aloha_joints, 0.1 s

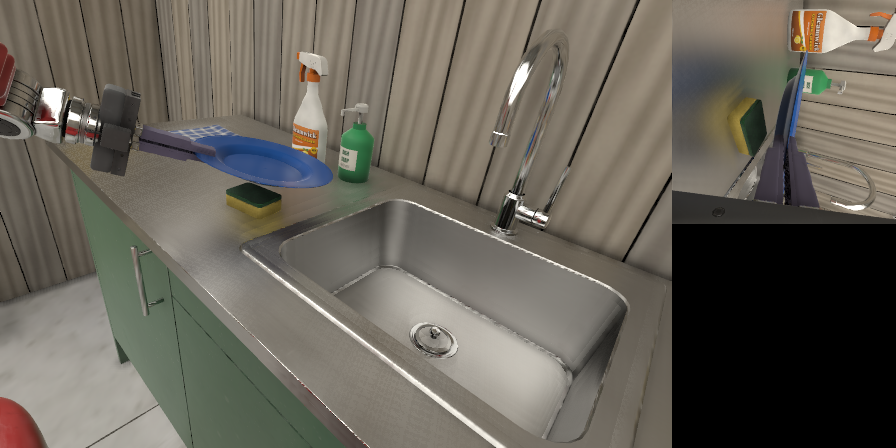R joints -59 20 119 -85 70 47, 507 310 1019, 89 -34 -31, 29 -13 95, 3. Camera 192 -282 1243, 67 57 -47, 69 -72 10
[-1.025, 0.348, 2.069, -1.487, 1.214, 0.819, 0.03]

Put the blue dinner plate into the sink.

[-0.929, 0.331, 2.067, -1.451, 1.232, 0.804, 0.00]
